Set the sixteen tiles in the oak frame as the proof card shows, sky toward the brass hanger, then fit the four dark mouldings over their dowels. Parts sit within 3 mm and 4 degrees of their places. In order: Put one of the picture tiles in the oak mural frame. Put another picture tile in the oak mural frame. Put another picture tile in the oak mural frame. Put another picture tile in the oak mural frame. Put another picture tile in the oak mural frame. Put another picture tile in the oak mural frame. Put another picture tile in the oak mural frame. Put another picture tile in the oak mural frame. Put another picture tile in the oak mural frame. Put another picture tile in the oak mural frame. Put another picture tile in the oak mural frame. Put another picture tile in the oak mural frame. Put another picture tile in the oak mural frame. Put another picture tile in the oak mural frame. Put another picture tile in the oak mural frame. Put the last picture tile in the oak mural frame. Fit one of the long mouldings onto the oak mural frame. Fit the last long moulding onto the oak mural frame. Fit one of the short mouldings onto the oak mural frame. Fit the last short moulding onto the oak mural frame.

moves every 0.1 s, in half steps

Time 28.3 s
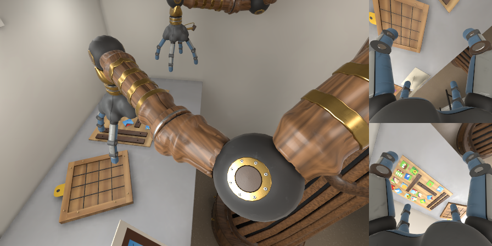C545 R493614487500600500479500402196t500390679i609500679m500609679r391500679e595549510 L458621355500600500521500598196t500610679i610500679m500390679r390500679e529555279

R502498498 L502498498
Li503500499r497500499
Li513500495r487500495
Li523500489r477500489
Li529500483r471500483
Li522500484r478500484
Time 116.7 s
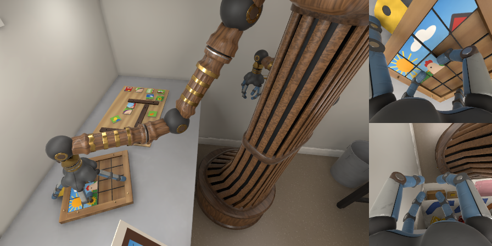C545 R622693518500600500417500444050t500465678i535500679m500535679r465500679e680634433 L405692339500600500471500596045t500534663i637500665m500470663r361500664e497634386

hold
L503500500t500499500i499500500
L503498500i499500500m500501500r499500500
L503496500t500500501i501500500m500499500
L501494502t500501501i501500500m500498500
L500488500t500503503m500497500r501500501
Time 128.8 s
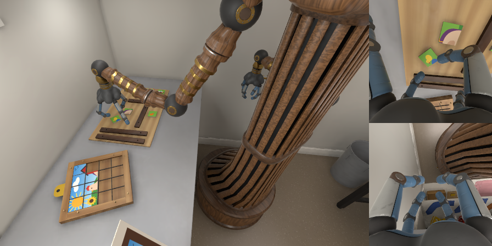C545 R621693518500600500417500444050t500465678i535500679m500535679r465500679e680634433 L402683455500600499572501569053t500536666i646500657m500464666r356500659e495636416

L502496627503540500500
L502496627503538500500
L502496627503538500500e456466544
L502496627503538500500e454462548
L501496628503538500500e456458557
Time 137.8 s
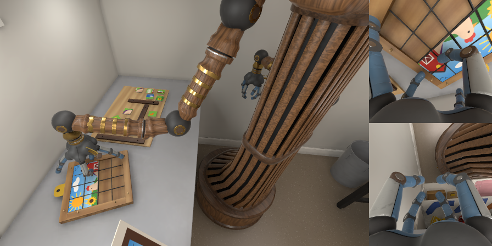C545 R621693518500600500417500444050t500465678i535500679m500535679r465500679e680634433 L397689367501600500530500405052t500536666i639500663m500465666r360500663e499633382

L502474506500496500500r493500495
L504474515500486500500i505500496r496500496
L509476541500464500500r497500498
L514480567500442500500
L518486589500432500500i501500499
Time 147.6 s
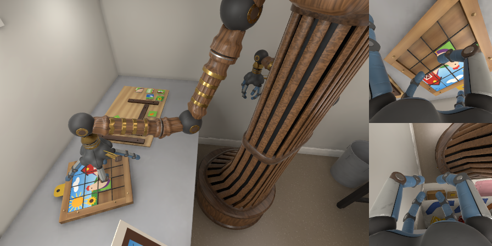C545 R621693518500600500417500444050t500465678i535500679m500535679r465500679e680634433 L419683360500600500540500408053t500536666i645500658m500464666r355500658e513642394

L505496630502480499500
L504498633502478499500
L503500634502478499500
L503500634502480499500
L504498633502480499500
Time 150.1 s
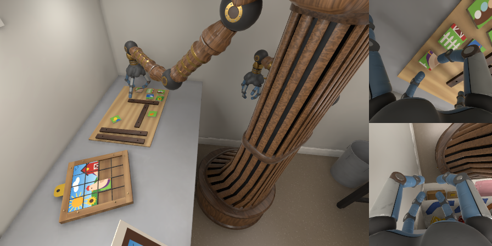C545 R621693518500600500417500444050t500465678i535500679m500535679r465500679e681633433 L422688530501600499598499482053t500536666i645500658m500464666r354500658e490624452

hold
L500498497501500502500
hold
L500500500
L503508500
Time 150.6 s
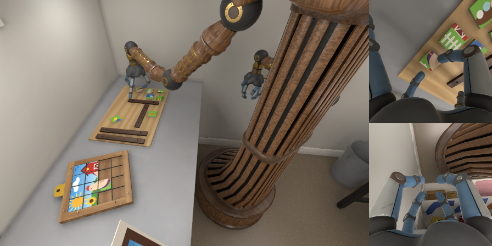C545 R622693518500600500417500444050t500465678i535500679m500535679r465500679e681633433 L422689530500600500598500483053t500536666i645500658m500464666r354500658e490625451

L504518499
L503522498
L502520499t500498498m500503497
L502516499t500495497m500505497
L502508499
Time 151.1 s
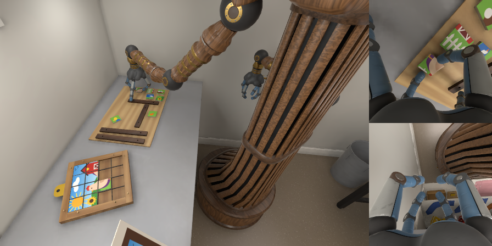C545 R621693518500600500417500444050t500465678i535500679m500535679r465500679e681633433 L422695530500600500598500482048t500534664i645500658m500466664r354500658e491625451

Lm500504499
Lt500503502m500502499
L502500499t500501501i498500502m500505497r503500502
Lt500499500i494500505r507500506
Lt500497498i492500506m500504498r508500506
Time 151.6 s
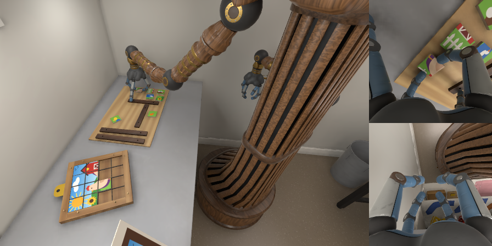C545 R621693518500600500417500444050t500465678i535500679m500535679r465500679e681633433 L422695530500600500598500482046t500534665i643500660m500469663r356500659e491625451

Li492500506m500504499r508500506
L503498500i493500505r508500506
L503494500t500499499i495500504m500503499
L503490500i496500503
L502482499i497500502m500502499r506500504
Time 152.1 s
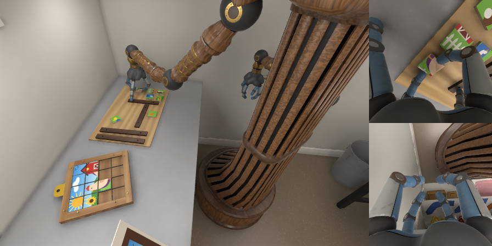C545 R621693518500600500417500444050t500465678i535500679m500535679r465500679e681633433 L422694530500600499598500482045t500534664i634500667m500469663r362500663e491625452

L500474497i499500501m500503499r505500504
L501466492501502502500i501500500r502500502
L503462480500504500500i502500499m500502499
L500464454500510500500i502500499r499500499
L498470426500516500500
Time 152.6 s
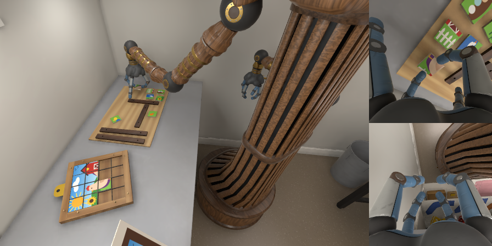C545 R622693518500600500417500444050t500465678i535500679m500535679r465500679e681633433 L422685525499600500598501478045t500534664i634500667m500470663r367500667e492627447

L496478397500520500500i501500499r498500499
L496486374499522498500i501500499r498500499
L496494364499522498500
L496498364497522500500
L496500364497524500500
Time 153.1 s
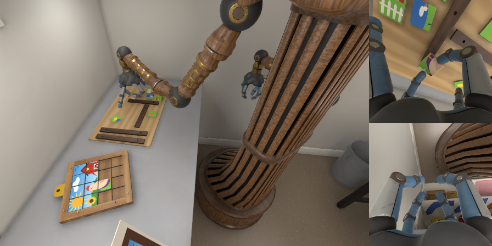C545 R621693518500600500417500444050t500465678i535500679m500535679r465500679e680633433 L421682491499600501591501458045t500534664i636500666m500470663r364500666e501638429

L496500364497524500500e532522443
L495500362497522500500
L495500362496522498500
L496500364497524500500
L495500362497524500500
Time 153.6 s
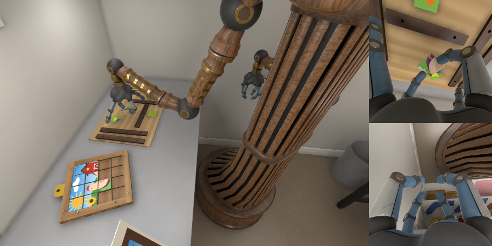C545 R621693518500600500417500444050t500465678i535500679m500535679r465500679e680634433 L419682454499600501579501438045t500534664i636500666m500470663r364500666e511643416

L498500363497522500500
L496498364497522500500
L495498362497522500500
L495498362497524500500
L496500364497524500500
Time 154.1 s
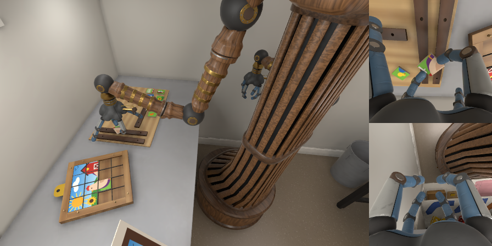C545 R621693518500600500417500444050t500465678i535500679m500535679r465500679e680634433 L417682416500600501562501422045t500534664i636500666m500470663r364500666e516644408

L496498364497522500500
L496498364498522501500
L495500362498522501500e487492460
L496506364497522500500e483490455
L498510370497522500500
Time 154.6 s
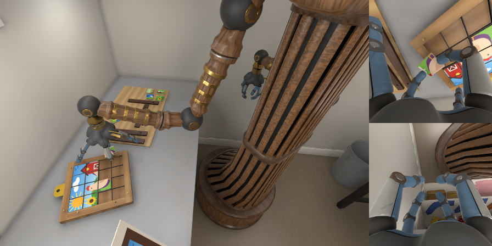C545 R621693518500600500417500444050t500465678i535500679m500535679r465500679e680634433 L415683378500600501543501410045t500534664i636500666m500470663r364500666e513643398

L498516390498520501500
L498518413498518501500
L498512446498512501500
L500506474
hold
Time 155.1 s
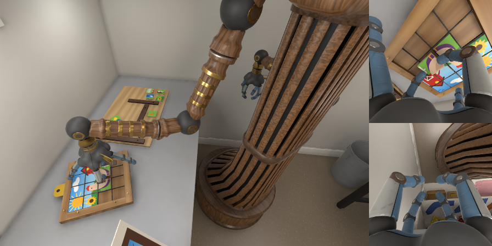C545 R621693518500600500417500444050t500465678i535500679m500535679r465500679e680634433 L415688357500600501530501405045t500534664i636500666m500470663r364500666e510641391

hold
L501498502498500501500
hold
hold
hold
L503498500499500498500
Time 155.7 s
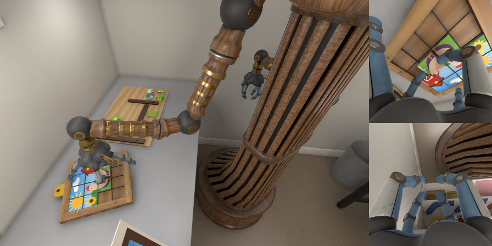C545 R621693518500600500417500444050t500465678i535500679m500535679r465500679e680634433 L415688357500600500530500405045t500534664i636500666m500470663r364500666e510641391

hold
hold
hold
L503504500
L503510500501502502500
L503514500
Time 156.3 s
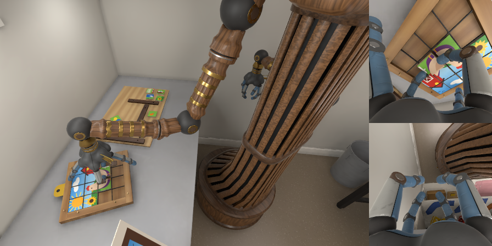C545 R621693518500600500417500444050t500465678i535500679m500535679r465500679e680634433 L415689357500600500530500405045t500534664i636500666m500470663r364500666e510641391

L502514499
L503512500
L503508500
L501504502498500501500
L503502500
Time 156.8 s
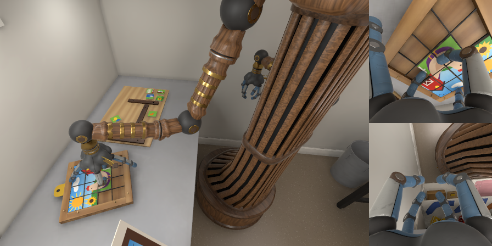C545 R622693518500600500417500444050t500465678i535500679m500535679r465500679e680634433 L415692357499600500529500404045t500534664i636500666m500469663r364500666e511641392

L503502500
hold
hold
Lm500501500
L501498502t500500501m500501500
L501496502t500501502m500499500
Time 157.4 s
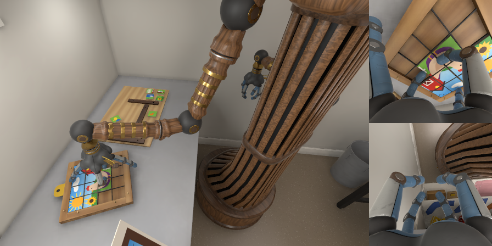C545 R621693518500600500417500444050t500465678i535500679m500535679r465500679e680634433 L415692357499600499529500404045t500533663i636500666m500469664r364500666e512641392

L502494499m500498500
L502490499t500504505m500497500
L503484500t500503504m500496501r499500500
L503480500t500501501i505500496m500496503r495500496
L503478500t500499497i508500494r493500494
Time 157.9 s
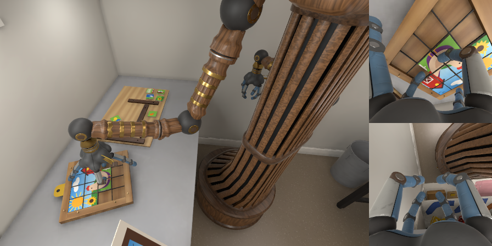C545 R621693518500600500417500444050t500465678i535500679m500535679r465500679e680634433 L415690357499600500529500404052t500537668i636500666m500466664r363500665e511641392

L502474506500502500500i508500494r493500494
L503474518500506500500t500500499i505500496
L509476544502518499500i502500498r497500497
L513480573500528500500
L520486601500536500500i501500499
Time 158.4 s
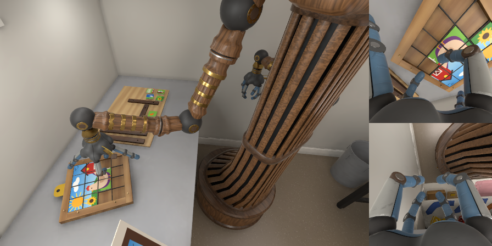C545 R621693518500600500417500444050t500465678i535500679m500535679r465500679e680634433 L416683367499600500517500401053t500536666i644500660m500464667r355500658e513642395

L523490621500542500500i503500497
L523496631500542497500
L524500633500542497500
L523500631502542499500
L523498631503542500500i504500496
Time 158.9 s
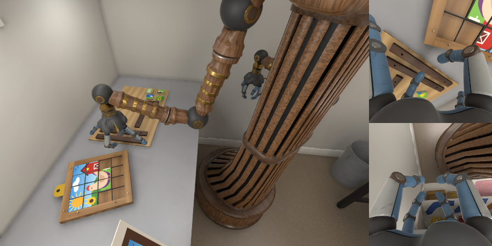C545 R621693518500600500417500444050t500465678i535500679m500535679r465500679e680634433 L422682403500600499476499403053t500536666i643500660m500464667r355500658e521646405

L523498631502542499500
L524498633500542500500
L523498631501542502500
L525498630503542500500
L525498630502542499500m500500499e483496511
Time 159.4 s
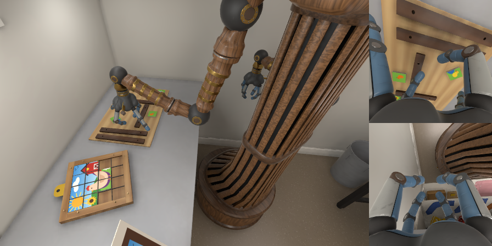C545 R621693518500600500417500444050t500465678i535500679m500535679r465500679e680634433 L429682440499600499439499421053t500536666i643500660m500464667r355500658e523646412

L523498631502542499500
L523498631503542500500
L524498633503542500500
L525498630503542500500
L523498631503542500500
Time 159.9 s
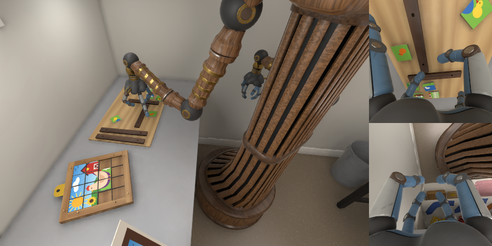C545 R621693518500600500417500444050t500465678i535500679m500535679r465500679e680634433 L435682477500600499412499452053t500536666i643500660m500464666r355500658e513644417

L523498631503542500500
L523500631503542500500
L522506630503542500500
L522514627504542499500
L520520608504538499500
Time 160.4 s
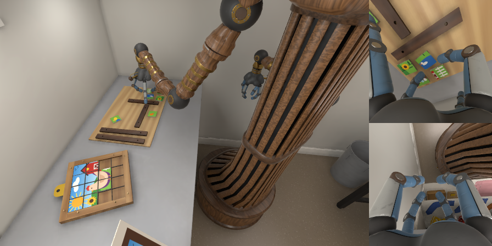C545 R621693518500600500417500444050t500465678i535500679m500535679r465500679e680634433 L441685514500600498400500492053t500536666i643500660m500464666r355500657e497635430

L514522583503532500500
L508516552503520500500
L504508525504510499500
hold
hold
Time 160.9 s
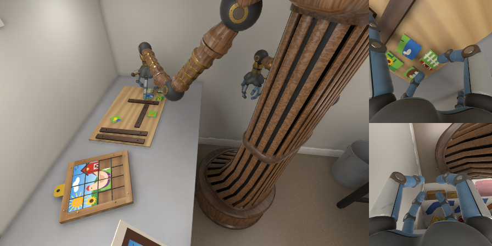C545 R622693518500600500417500444050t500465678i535500679m500535679r465500679e681634433 L444689527500600499400500510053t500536666i643500660m500464666r355500657e492631437

hold
hold
hold
hold
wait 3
L500510497
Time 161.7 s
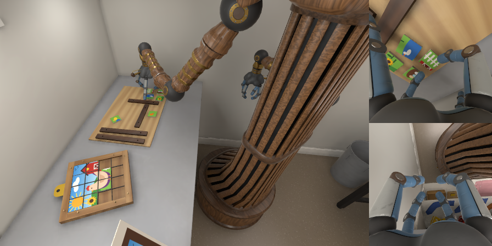C545 R622693518500600500417500444050t500465678i535500679m500535679r465500679e680634433 L443689527500600500400500510053t500536666i643500660m500464666r355500657e492631436

L498520497
L499522498
L502520499501500502500t500498498i503500497m500503497
L502514499t500495497m500505497
L502508499m500505498
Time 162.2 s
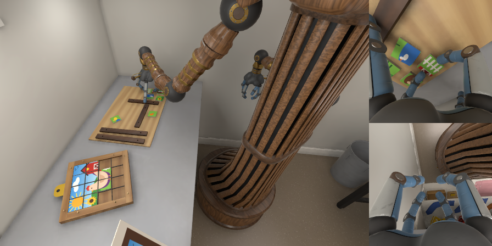C545 R622693518500600500417500444050t500465678i535500679m500535679r465500679e680634433 L443695527500600500400500509046t500533664i643500660m500467663r355500657e493632436

Li503500497m500504499
Lt500502501m500501499
Lt500501501i501500499m500504498r503500503
Li497500502r505500505
Lt500498499i495500504m500504498r507500506
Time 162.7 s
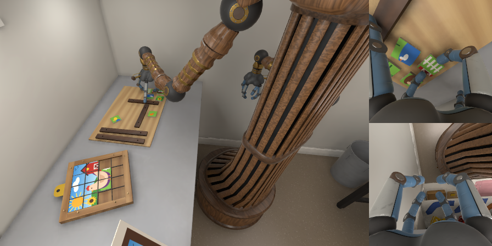C545 R622693518500600500417500444050t500465678i535500679m500535679r465500679e680634433 L443695527500600499400500510046t500534664i642500661m500469663r357500661e493632436

Li494500505r508500506
Lm500504499r508500506
L503496500t500499499m500503499r508500505
L503490500r506500504
L502484499i498500501m500502499r502500501e494498495
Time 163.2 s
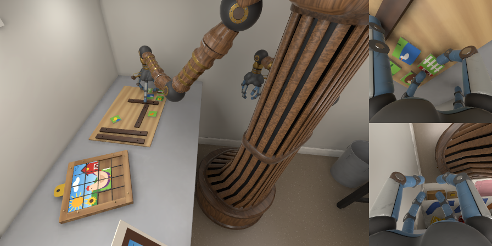C545 R621693518500600500417500444050t500465678i535500679m500535679r465500679e680634433 L443694527500600499400500510045t500533664i637500666m500469663r369500669e493632437

L502476499503498500500i501500499r499500499
L499466493503494500500r498500499
L498462481500486500500i505500496r497500498
L493464455500466500500i505500496
L487468427500446500500i505500496r498500499
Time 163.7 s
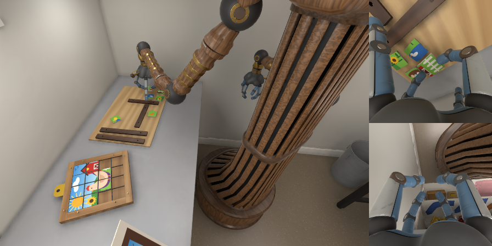C545 R621693518500600500417500444050t500465678i535500679m500535679r465500679e680634433 L441685520499600500401499489045t500533664i635500667m500469663r366500667e494633433

L481478396499430498500r498500499
L476486374499420498500
L475494366500416500500
L473498364500416500500i504500497
L473500364497416500500
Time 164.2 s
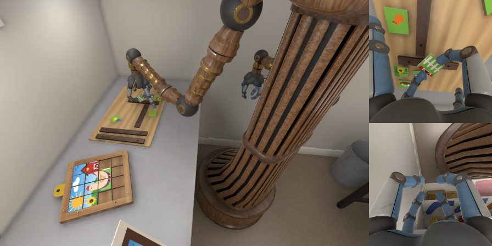C545 R622693518500600500417500444050t500465678i535500679m500535679r465500679e680634433 L434682485499600502437501423045t500533664i638500665m500469663r364500666e509642421

L473500364496416498500
L473500364498416497500
L473498364497416500500
L475498363497416500500
L476500364497416500500
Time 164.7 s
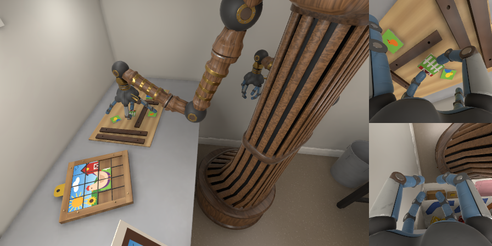C545 R621693518500600500417500444050t500465678i535500679m500535679r465500679e680634433 L426682447500600501514501401045t500533664i640500663m500469663r364500666e519645414

L473500364497416500500
L473498364497416500500
L473498364498416501500
L474498366498416501500
L476498364500418500500
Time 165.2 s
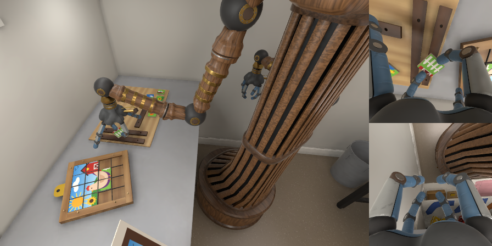C545 R621693518500600500417500444050t500465678i535500679m500535679r465500679e680634433 L418682409500600501582501443045t500533664i640500663m500469663r364500666e518645409

L475498366500418500500e473490468
L474504368497418500500
L477510372497418500500
L481516393498426501500
L485516415498438501500
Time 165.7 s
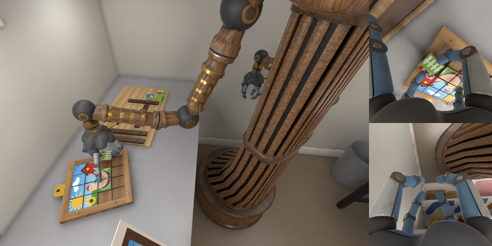C545 R621693518500600500417500444050t500465678i535500679m500535679r465500679e680634433 L411686376500600501599499516045t500533664i640500663m500469663r364500666e509642401

L491512446498460501500
L496506475498482501500
L499500493497494502500
hold
hold
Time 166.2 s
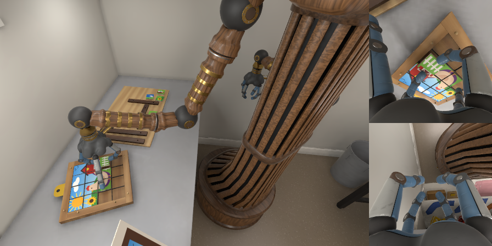C545 R622693518500600500417500444050t500465678i535500679m500535679r465500679e680634433 L410687370500600500595500530045t500533664i640500663m500469663r364500666e507641400

hold
L503500500
hold
L504498502
L504498502
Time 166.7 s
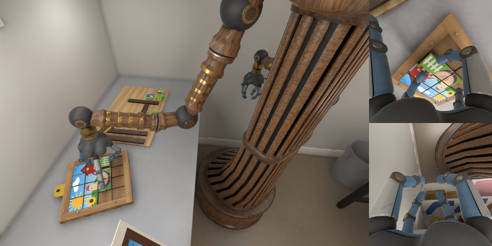C545 R621693518500600500417500444050t500465678i535500679m500535679r465500679e680634433 L410688370500600500595501530045t500533664i640500663m500469663r364500666e508641400

hold
hold
hold
L502498499502500499500
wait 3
L503496500
hold
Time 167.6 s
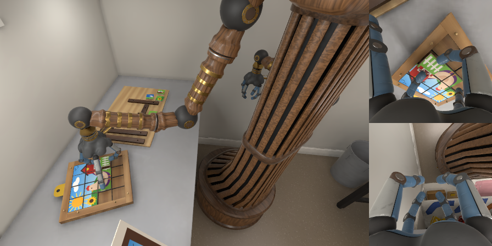C545 R621693518500600500417500444050t500465678i535500679m500535679r465500679e680634433 L410688370500600500595500530045t500533664i640500663m500469663r364500666e507641400

L503496500
L503494500
hold
hold
L502498499
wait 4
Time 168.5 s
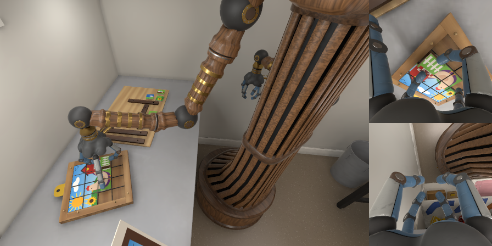C545 R621693518500600500417500444050t500465678i535500679m500535679r465500679e680634433 L410687370500600500595500530045t500533664i640500663m500469663r364500666e507641400

L502506499
L499516498
L500516500
L502512499
L503510500
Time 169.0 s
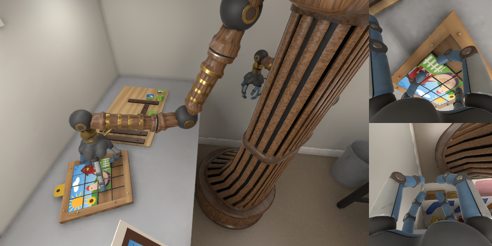C545 R621693518500600500417500444050t500465678i535500679m500535679r465500679e680634433 L410691370500600500595500530045t500533664i640500663m500469663r364500666e507641400

L503508500
L503504500
L503504500
L503502500501500502500
hold
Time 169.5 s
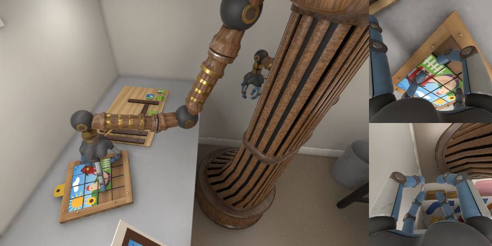C545 R621693518500600500417500444050t500465678i535500679m500535679r465500679e680634433 L410692370500600499595500530045t500534664i640500663m500469663r363500665e508641400

hold
Lt500499499m500501500r501500500
L502498499t500499500m500500501r501500500
L502496499t500501502m500499500r500500501
L502494499m500498500r502500502
L503490500t500503503m500497500r501500501
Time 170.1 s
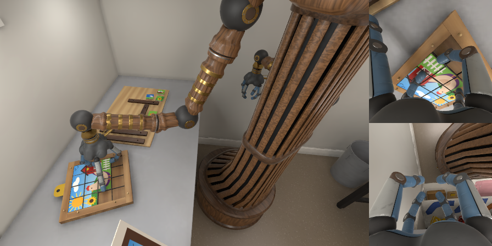C545 R621693518500600500417500444050t500465678i535500679m500535679r465500679e680634433 L410692370500600500595500530047t500535665i640500663m500468663r363500665e508641400

L503484500t500501500m500497501
L503480500t500501500i502500499m500496503r497500497
L503476500i504500497r494500495
L504474505i504500496r492500494
L505474516500502500500i504500496r494500495
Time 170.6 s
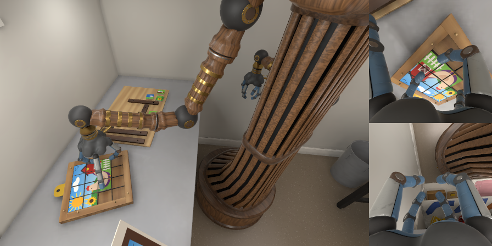C545 R621693518500600500417500444050t500465678i535500679m500535679r465500679e680634433 L410686371500600500596500530052t500536666i643500660m500464666r356500660e507641400

L513478543500504500500r497500497
L521480573500504500500i502500498r499500499
L528484602500506500500r497500497
L531490622500506500500r497500497
L533496631502506499500r495500496
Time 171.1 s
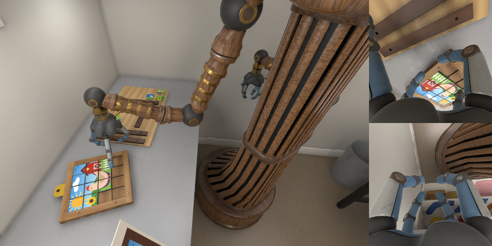C545 R622693518500600500417500444050t500465678i535500679m500535679r465500679e680634433 L417682397499600500597501525053t500536666i645500658m500464666r359500662e515644407

L533498631502508499500r497500497
L534500633502508499500
L536500632502506499500r495500496
L536498632502508499500r495500496
L534496633502508499500
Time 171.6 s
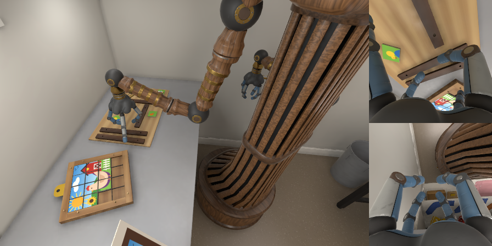C545 R621693518500600500417500444050t500465678i535500679m500535679r465500679e680634433 L426682434500600499598500518053t500536666i645500658m500464666r356500659e522646414

L534498633502508499500r497500497
L535500630503506500500e497500515
L535498630503506500500
L535498630503508500500
L534498633503508500500
